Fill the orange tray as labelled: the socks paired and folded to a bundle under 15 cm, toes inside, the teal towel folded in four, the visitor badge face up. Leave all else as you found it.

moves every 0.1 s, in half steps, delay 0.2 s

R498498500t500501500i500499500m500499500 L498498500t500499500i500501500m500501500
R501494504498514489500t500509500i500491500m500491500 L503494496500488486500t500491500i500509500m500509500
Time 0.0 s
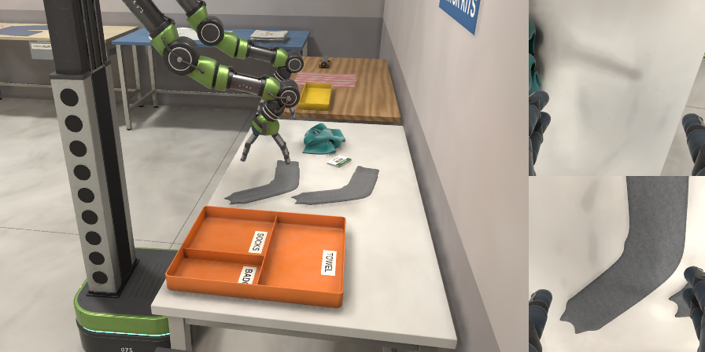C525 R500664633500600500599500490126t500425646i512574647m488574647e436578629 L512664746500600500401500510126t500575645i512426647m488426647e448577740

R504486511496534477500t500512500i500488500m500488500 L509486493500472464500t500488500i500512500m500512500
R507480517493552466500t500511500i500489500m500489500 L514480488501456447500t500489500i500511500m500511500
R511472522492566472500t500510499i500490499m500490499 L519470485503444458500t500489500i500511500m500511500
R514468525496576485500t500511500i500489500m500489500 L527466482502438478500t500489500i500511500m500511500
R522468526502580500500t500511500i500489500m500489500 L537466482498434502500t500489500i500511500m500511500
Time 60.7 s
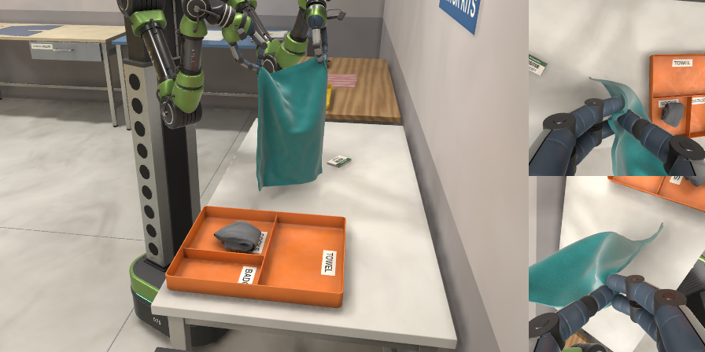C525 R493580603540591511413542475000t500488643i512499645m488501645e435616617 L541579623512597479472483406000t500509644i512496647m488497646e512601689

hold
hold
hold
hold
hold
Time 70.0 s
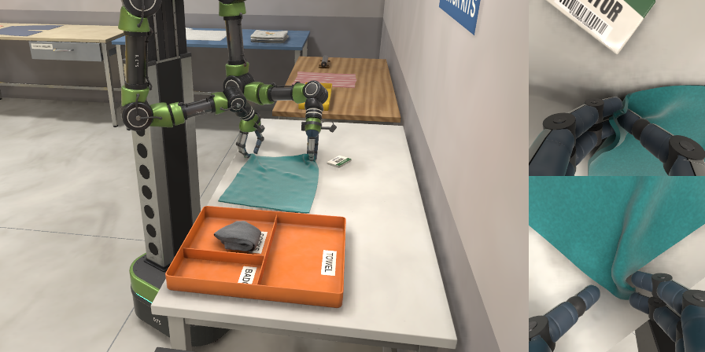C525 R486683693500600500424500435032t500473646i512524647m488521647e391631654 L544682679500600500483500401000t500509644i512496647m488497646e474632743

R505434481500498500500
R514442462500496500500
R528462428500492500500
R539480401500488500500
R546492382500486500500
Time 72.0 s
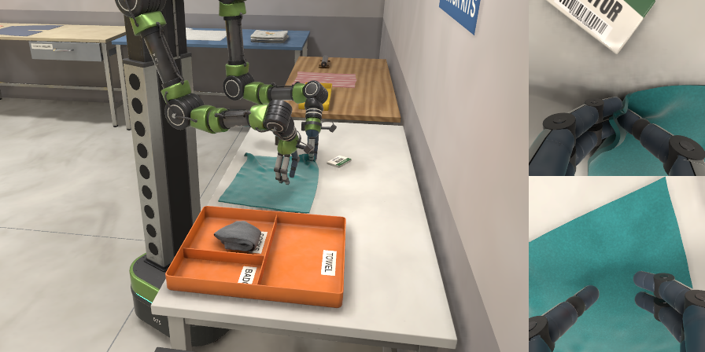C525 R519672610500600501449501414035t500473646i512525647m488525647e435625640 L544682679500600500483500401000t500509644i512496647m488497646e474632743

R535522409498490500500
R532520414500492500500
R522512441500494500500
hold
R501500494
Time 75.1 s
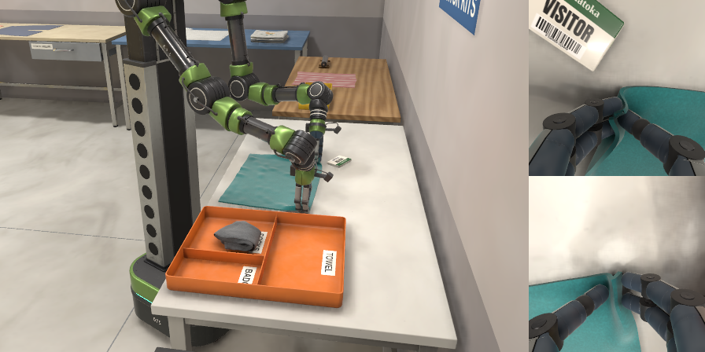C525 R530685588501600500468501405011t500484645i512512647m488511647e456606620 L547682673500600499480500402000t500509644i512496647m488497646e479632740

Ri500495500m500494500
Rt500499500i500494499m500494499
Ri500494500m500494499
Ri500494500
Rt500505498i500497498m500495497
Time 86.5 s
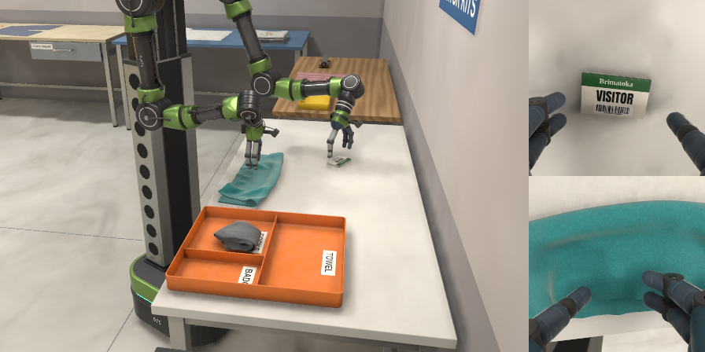C525 R491673648500600500477500403050t500466645i512533647m488533646e406632657 L569676682500600500435500424100t500559645i512442646m488442646e502626731

R506548501 L505538495
R504536501 L503530496500502500500
R500526500 L500522500
R498518500498500500500 L498516502
R496514499t500504500i500496500m500496500 L498512502t500496500i500505500m500505500
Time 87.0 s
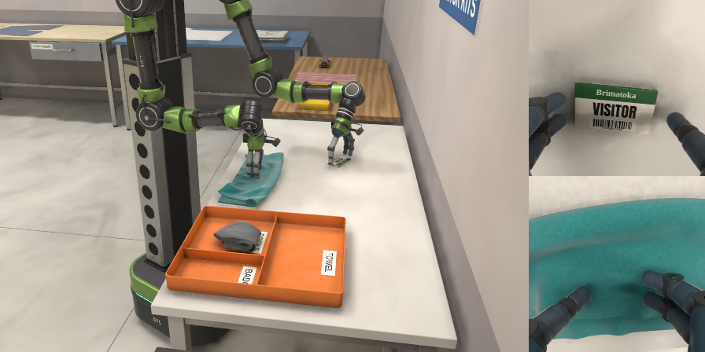C525 R493683648500600500477500403050t500466645i512533647m488533646e406632657 L570683681499600500435500424100t500559645i512442646m488442646e503625731

R498510500i500495500 L498508500t500495500
Rt500504500m500496500 L498504500t500495500i500506500m500506500
Rt500504500i500495500m500496500 Lt500495500i500506500m500506500
Rt500504500i500495500m500496500 Lt500495500i500506500m500506500
Rt500504500i500495500m500496500 Lt500495500i500506500m500506500
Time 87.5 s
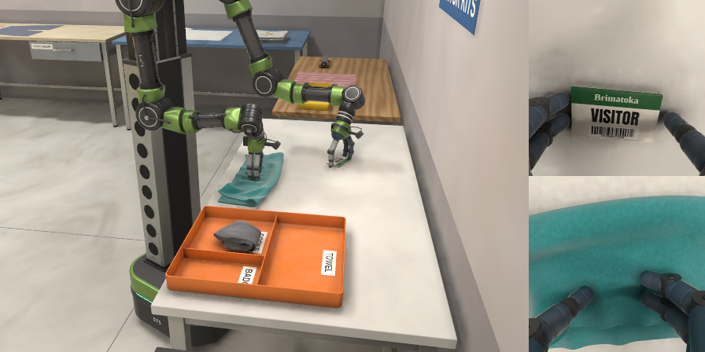C525 R493685648500600499477499403045t500469645i512530646m488530646e406632657 L570686681500600500434500425091t500554645i512446646m488446646e504625730

Rt500504500i500495500m500496500 Lt500495500i500506500m500506500
Rt500504500i500495500m500496500 Lt500499500i500506501m500506501
Rt500504500i500495500m500496500 Lt500496500i500504501m500504501
Rt500504500i500495500m500496500 Lt500487500i500510501m500510501
Rt500504500m500496500 Lt500479499i500516500m500516500
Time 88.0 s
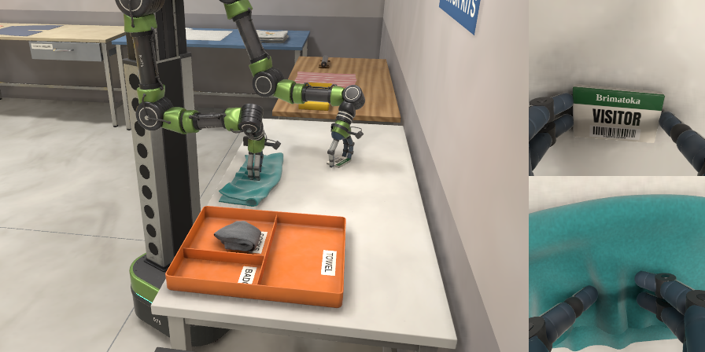C525 R493685648500600499477499403036t500473645i512525646m488526646e406632657 L570686681500600500434500425083t500551645i512450646m488450646e504625730

Rt500504500i500496500m500496500 Lt500478498i500518499m500518499
Rt500504500i500496500 Lt500479498i500519499m500519499
Rt500504501i500496501m500496501 Lt500479498m500520499
Rt500504501i500496501
Rt500504500i500496500m500496500
Rt500505500i500494500m500495500
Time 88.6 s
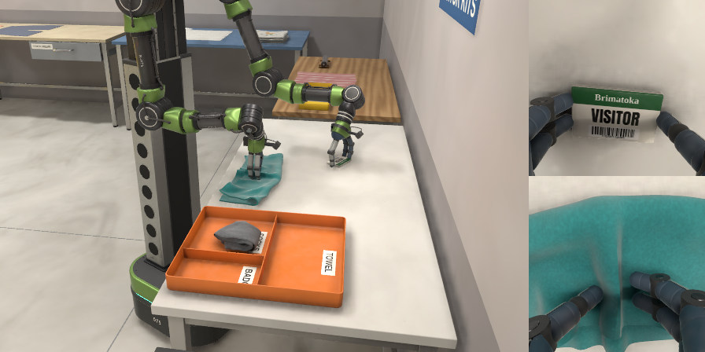C525 R493685648500600499477499403026t500478645i512521646m488522646e406632657 L570686681500600500434500425080t500548645i512450646m488450646e503625730

R496508501t500506500i500494500m500495500
Rm500495500
Rt500500499i500494500m500495500
Ri500493499m500494499
Rt500500499i500498499
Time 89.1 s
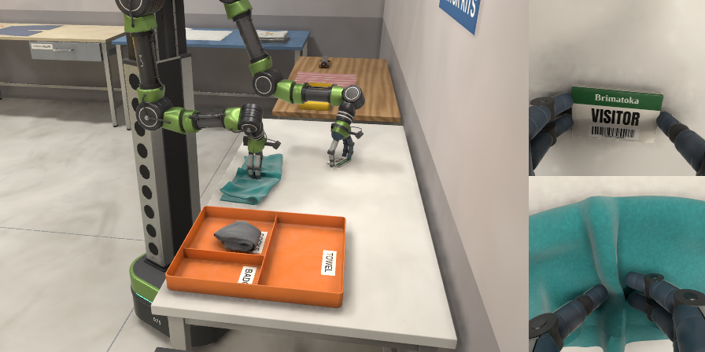C525 R493684648500600499477499403018t500482646i512516647m488517647e406632657 L570686681500600500434500425080t500548645i512450646m488450646e504625730

Rt500500501m500494499
Rt500500501m500495500
Rm500495500
Rt500504499i500498500m500497499
Rt500511496i500492498m500491497
Rt500518492i500487495m500486494
R496502501t500519491i500485494m500485493 L498498500
R496474499500500498500t500516493m500488495 L498480500498500498500
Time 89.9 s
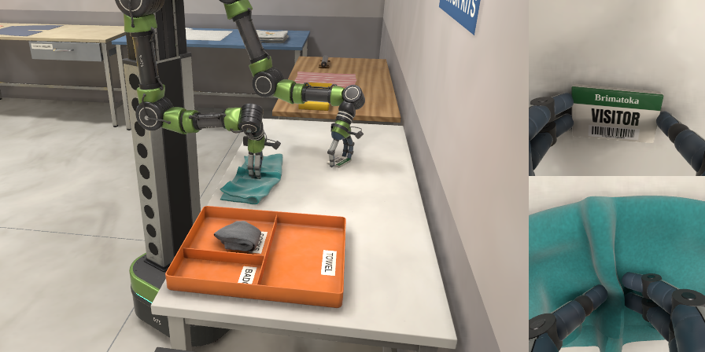C525 R493685648500600499477499403011t500484645i512512646m488512646e406632657 L570686681500600500434500425080t500548645i512450646m488450646e503625730

R496442499499500494500 L498456502495500495500
R498414500499500492500 L498438502493500493500
R496404501497500491500 L495432503493500493500
R499402504497500491500 L492436509495500491500
R505404507498498489500 L487442518498500489500
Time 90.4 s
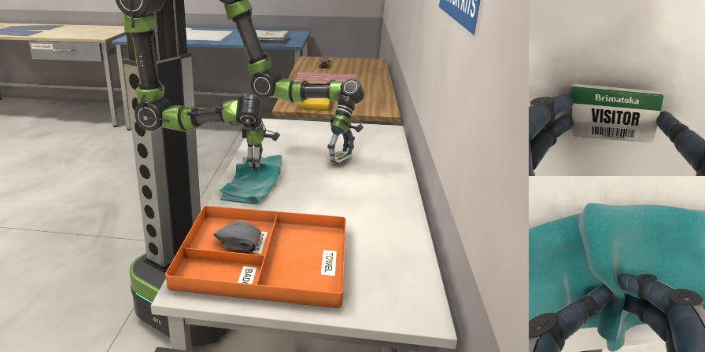C525 R493675648504600499477500403004t500488643i512509645m488508645e405632658 L570679681503600498434500425080t500548645i512450646m488450646e502626731

R516406513498498486500 L477450539502498486500
R525406518497496483500 L468458560505498481500
R535408524495496481500 L456468584508496475500
R540408529495494479500 L445476598511496471500
R545408532496496477500 L440480608513494470500
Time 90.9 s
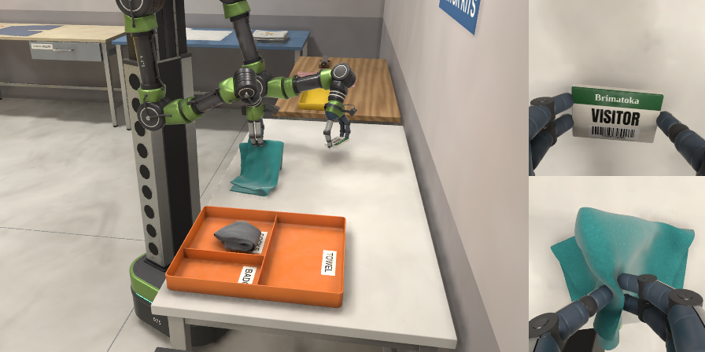C525 R496654650513599497478499402004t500488643i512509645m488508645e407632657 L567668688514599498435507424080t500548645i512450646m488450646e494629735

R547408534498494477500m500490496 L439480610515494470500
R555416537499496484500 L442482604527496472500
R562430541500496490500 L448486597539496474500
R577450547500498500500 L453492586550500480500
R588470555502498511500 L459496576555502487500
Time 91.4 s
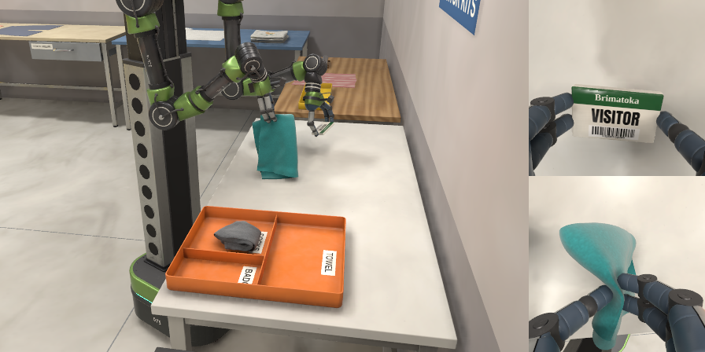C525 R507635657528596494482500402004t500488643i512509645m488508645e417631655 L555663712535593510442530424080t500548645i512450646m488450646e470632746

R599484563503498519500 L462498569556508493500
R605492566504498523500 L465500565556510495500
R607496566504500525500 L465500563556514495500
R607496566506500525500 L463502563554516493500
R606496568506500525500 L463502563544516493500
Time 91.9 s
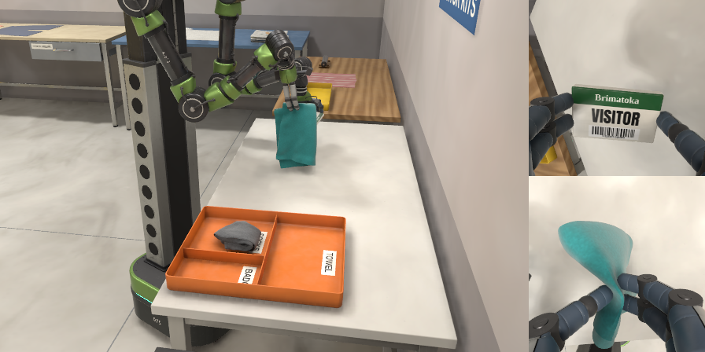C525 R528630670517598496483499401004t500488643i512509645m488508645e441624656 L547662729545578543443562446080t500548645i512450646m488450646e459631752

R599496563506500523500 L464500561531516495500
R568498544503500517500 L475498542516510499500
R533498522 L484498522
L495498505
hold
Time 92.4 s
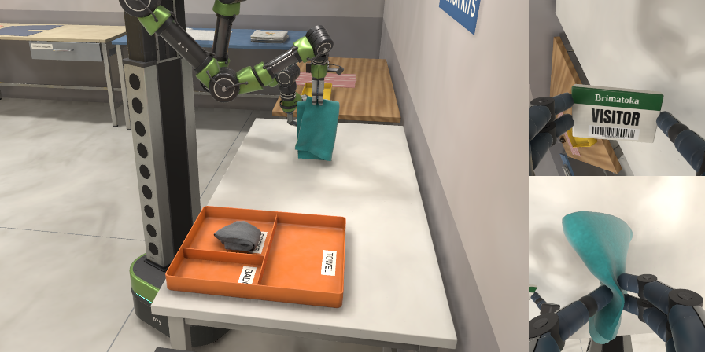C525 R548630682499600499483499401004t500488643i512509645m488508645e465609661 L541662741553564556441575470080t500548645i512450646m488450646e449629759

hold
R496500499500500498500
hold
hold
hold
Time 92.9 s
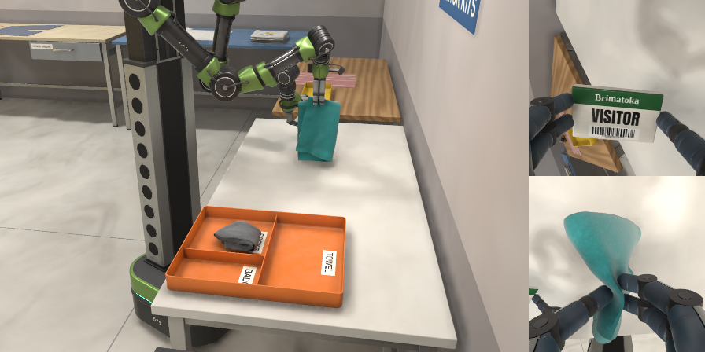C525 R549630682500600500483499401004t500488643i512509645m488508645e466608661 L541662742553564556441575470080t500548645i512450646m488450646e449629759

hold
hold
hold
R498498500
hold
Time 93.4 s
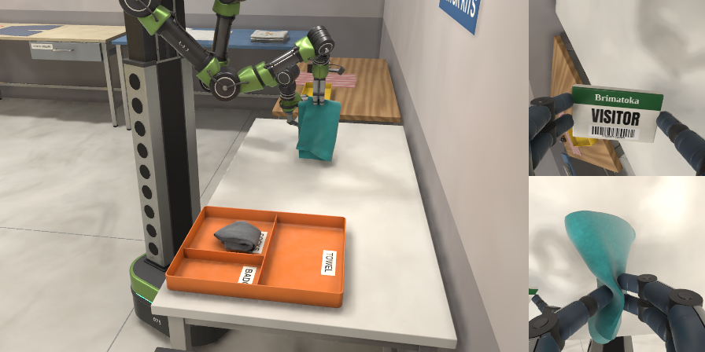C525 R549630682500600499483499401004t500488643i512509645m488508645e466608661 L541662742553564556441575470080t500548645i512450646m488450646e449629759

hold
hold
hold
hold
hold
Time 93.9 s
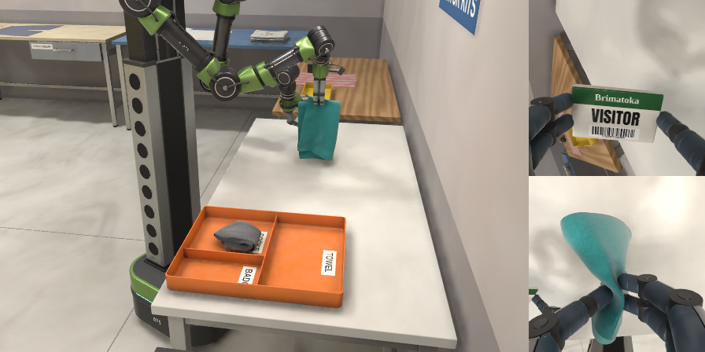C525 R549630682500600499483499401004t500488643i512509645m488508645e466608661 L541662742553564556441575470080t500548645i512450646m488450646e449629759

hold
hold
hold
hold
hold
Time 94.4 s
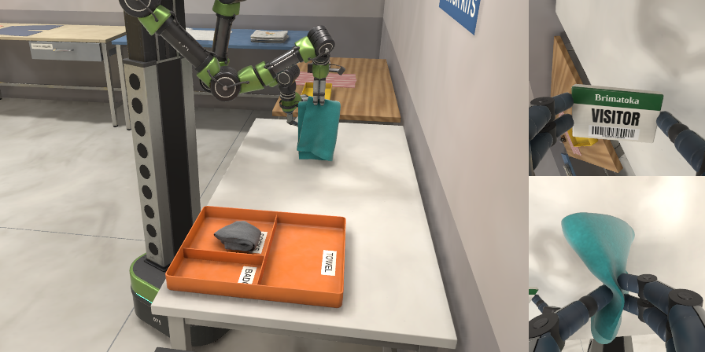C525 R549630682500600499483499401004t500488643i512509645m488508645e466608661 L541662742553564556441575470080t500548645i512450646m488450646e449629759

hold
hold
hold
hold
hold
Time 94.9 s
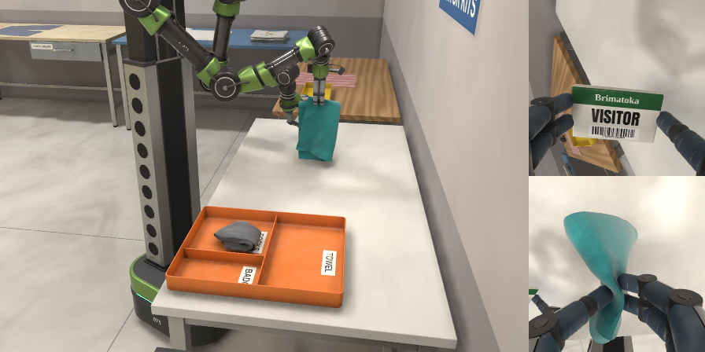C525 R549630682500600499483499401004t500488643i512509645m488508645e466608661 L541662742553564556441575470080t500548645i512450646m488450646e449629759

hold
hold
hold
hold
hold
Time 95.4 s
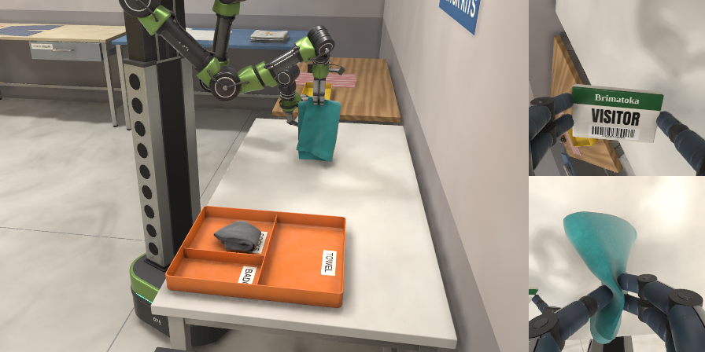C525 R549630682500600499483499401004t500488643i512509645m488508645e466608661 L541662742553564556441575470080t500548645i512450646m488450646e449629759

hold
B501499500
B504494500
B509486500
B514476500
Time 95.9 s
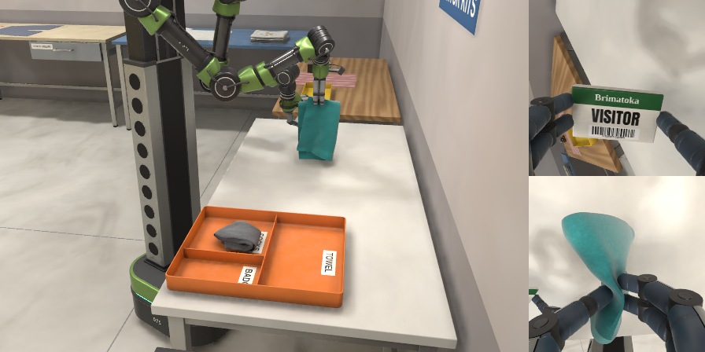C525 R549630682500600499483499401004t500488643i512509645m488508645e466608661 L541662741553564556441575470080t500548645i512450646m488450646e449629759

B519468500
B524460499
B529454499
B532449500
B534445500
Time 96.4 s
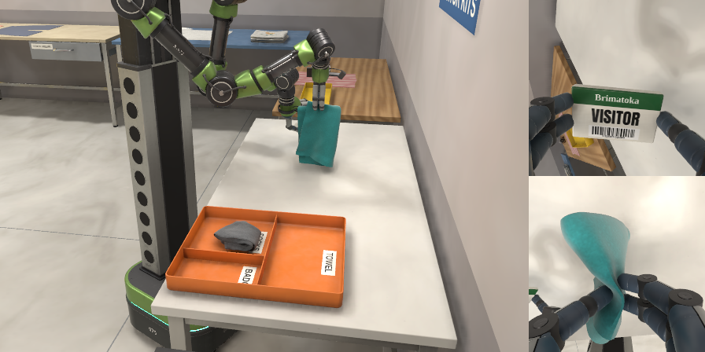C525 R546630664500600499483499401004t500488643i512509645m488508645e464608646 L539662723553564556441575470080t500548645i512450646m488450646e447629744

B536441499
B537439499
B538439500
L496498499 B537440500
B536442499
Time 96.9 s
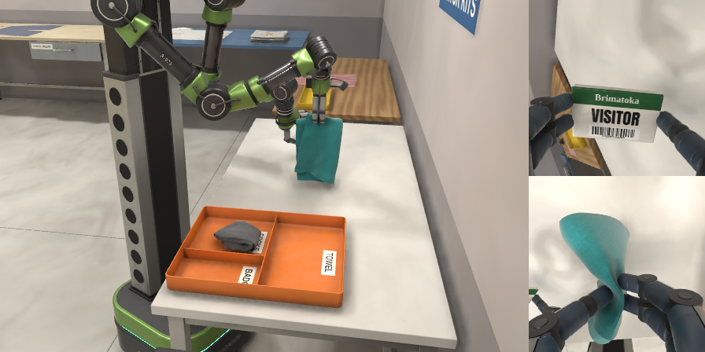C525 R543630629500600499483499401004t500488643i512509645m488508645e461608612 L535662688553564556441575470080t500548645i512450646m488450646e444629710

B533445499
B531450500
B527455500
B523462499
B518470499
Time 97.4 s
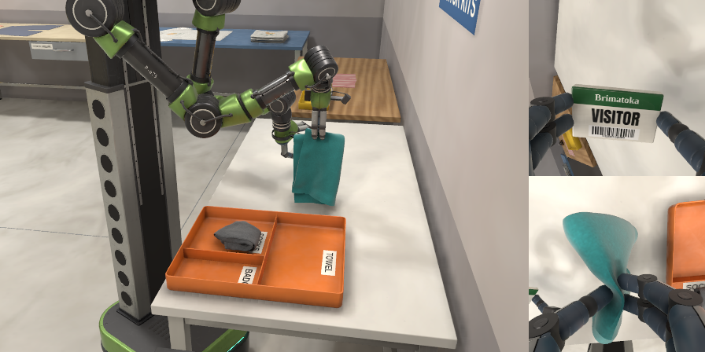C525 R539630595500600500483500402004t500488643i512509645m488508645e457608578 L532662655553563556441575471080t500548645i512450646m488450646e440628675

B514478500
B508487500
hold
hold
hold
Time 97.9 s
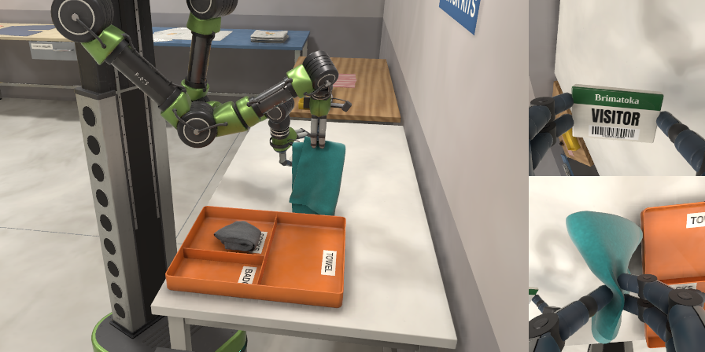C525 R537630580500600500483500402004t500488643i512509645m488508645e455608561 L530662640553563556441575471080t500548645i512450646m488450646e438628659

hold
hold
hold
hold
hold
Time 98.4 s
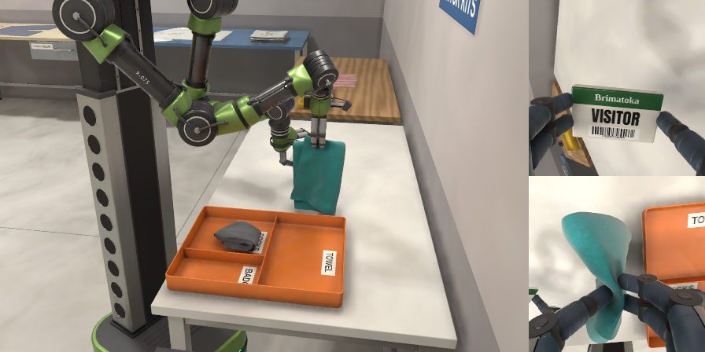C525 R538630582500600499483499402004t500488643i512509645m488508645e455608561 L530662641553564556441575471080t500548645i512450646m488450646e438629659

hold
hold
hold
hold
hold
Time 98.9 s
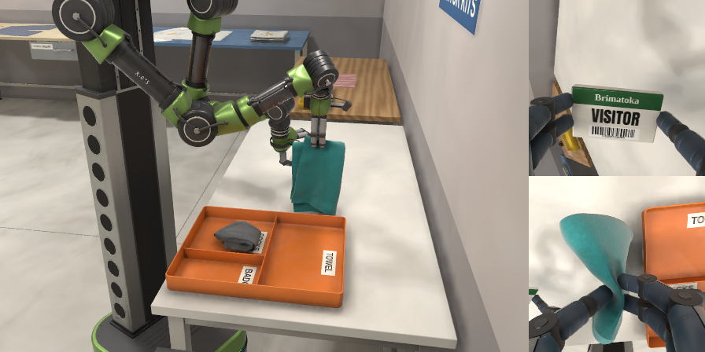C525 R538630582500600499483499402004t500488643i512509645m488508645e455608561 L530662641553564556441575470080t500548645i512450646m488450646e438629658

hold
hold
hold
hold
hold
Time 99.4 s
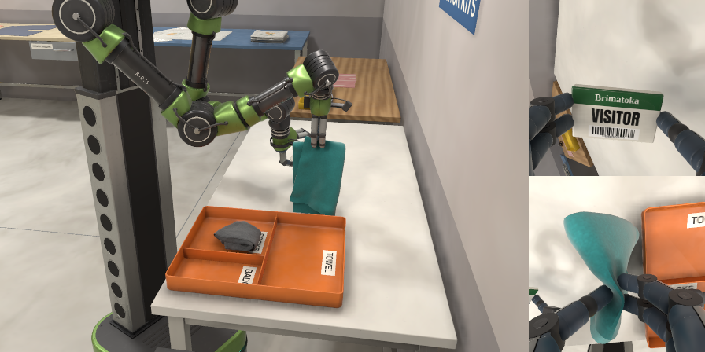C525 R538630581500600499483499402004t500488643i512509645m488508645e455608561 L530662641553564556441575471080t500548645i512450646m488450646e438629658

hold
hold
hold
hold
hold
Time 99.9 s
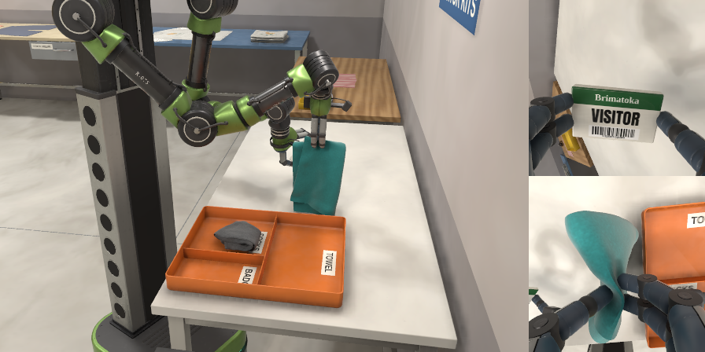C525 R538630581500600499483499402004t500488643i512509645m488508645e455608561 L530662641553564556441575471080t500548645i512450646m488450646e438629658

hold
hold
hold
hold
hold
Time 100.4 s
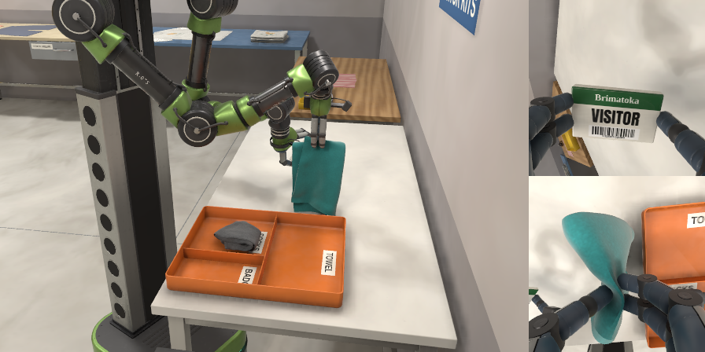C525 R538630581500600499483499402004t500488643i512509645m488508645e455608561 L530662641553564556441575471080t500548645i512450646m488450646e438629658

hold
hold
hold
hold
hold
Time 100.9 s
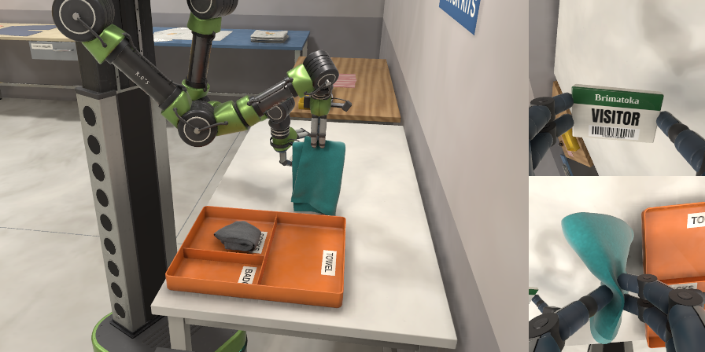C525 R538630581500600499483499402004t500488643i512509645m488508645e455608561 L530662641553564556441575471080t500548645i512450646m488450646e438629658

hold
hold
hold
hold
hold
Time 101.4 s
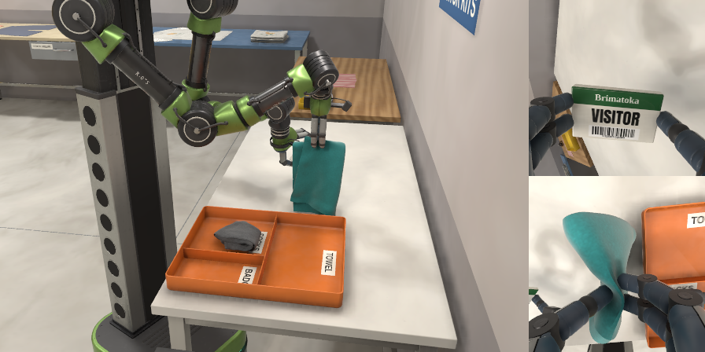C525 R538630581500600499483499402004t500488643i512509645m488508645e455608561 L530662641553564556441575471080t500548645i512450646m488450646e438629658

R491514458
R485530418
R478544385
R477544379
R477546381
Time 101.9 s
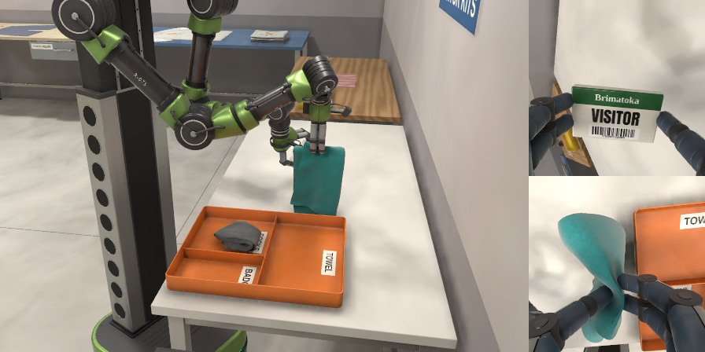C525 R536633573500600499483499402004t500488643i512509645m488508645e454609558 L530662641553564556441575470080t500548645i512450646m488450646e438629658

R478546387
R479550393
R480550399
R481552404
R481552406
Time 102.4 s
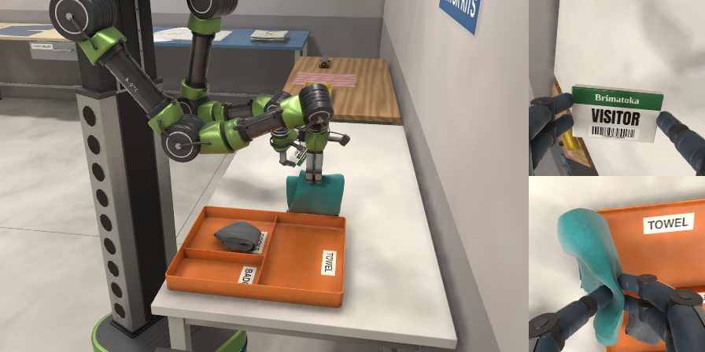C525 R532644548500600500483500402004t500488643i512509645m488508645e448613548 L530662641553564556441575471080t500548645i512450646m488450646e438629658

R483554408
R483554408
R484554414
R485552420
R487550431
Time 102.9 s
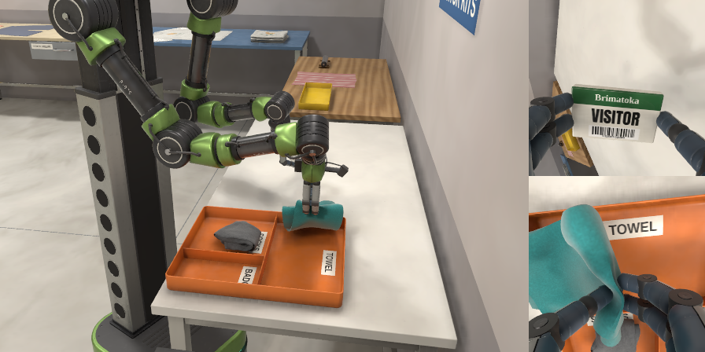C525 R528656528500600500483500402004t500488643i512509645m488508645e445614540 L530662641553564556441575471080t500548645i512450646m488450646e438628658

R487548441
R488548449
R491548456
R491548458
R490548460
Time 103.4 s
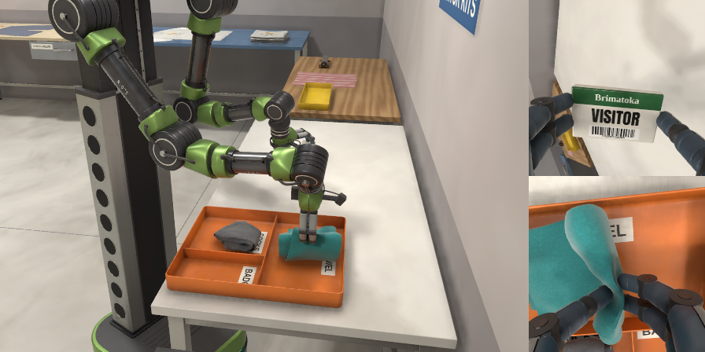C525 R526667514500600500483500402004t500488643i512509645m488508645e445612534 L530662641553564556441575471080t500548645i512450646m488450646e438628658

R490548460
R492544462
R494530475
R494514487
hold
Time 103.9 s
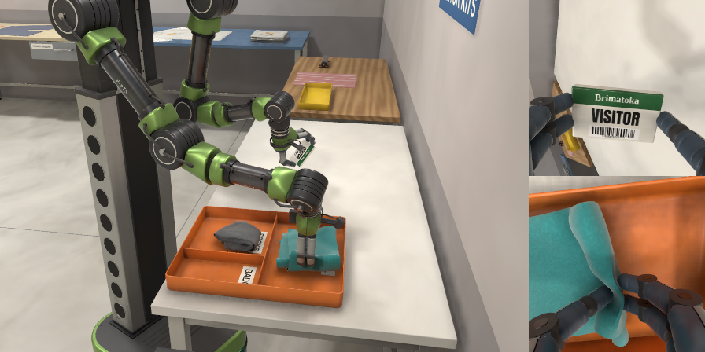C525 R524678505500600500483500402004t500488643i512509645m488508645e446610529 L530662641553564556441575471080t500548645i512450646m488450646e438628658

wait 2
Ri500490496
R500498500t500506497i500498498m500498498
Rt500490501i500513501m500513501
R500496500t500479503i500522502m500523502
Rt500477503i500523502m500524502
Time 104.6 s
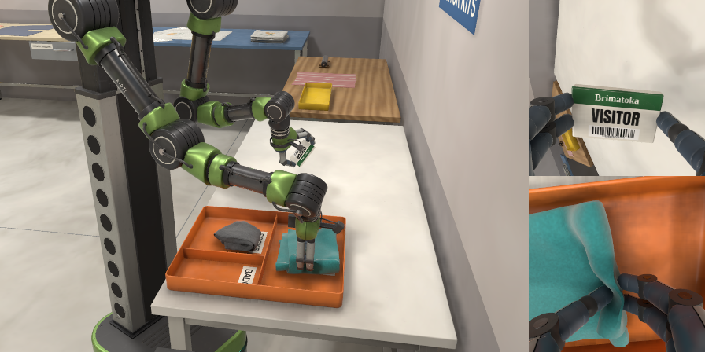C525 R524679504500600500483500402004t500488643i512509645m488509645e446609528 L530662641553564556441575471080t500548645i512450646m488450646e438628658

Rt500485502i500515501m500516501
R500496500t500494500m500507500
R500492500502500500500t500499500i500502500
R500476500
R498456502
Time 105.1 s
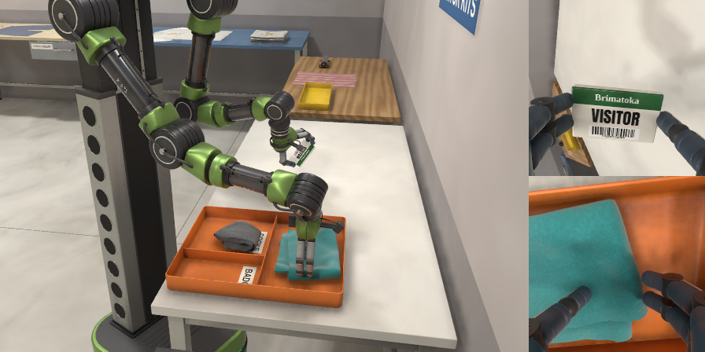C525 R524679504500600500483500402051t500466646i512533647m488533647e446609528 L530662641553564556441575471080t500548645i512450646m488450646e438628658

R498436502 L498498500
R496428499500502500500t500496500i500504500m500504500 L494498497498500500500
R496428497500510500500t500488500i500512500m500512500 L490498488494502501500
R495438495500520500500 L482498475487504504500
R491450490500534500500 L470498459479506507500
